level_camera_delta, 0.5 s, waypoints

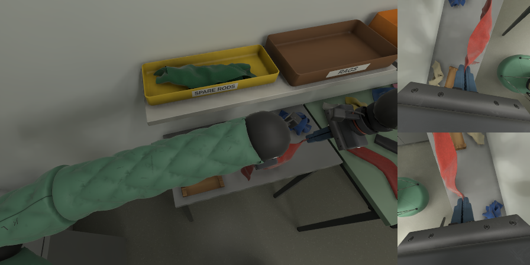R 332 502 283, -40 90 18, -15 -26 95, 1. L 144 474 239, 19 92 35, 31 29 -91, 2. Base. Camera 748, -2 85 52, 100 3 0

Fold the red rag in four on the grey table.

R506486503507503488499 L499514498501499504498 B500500500
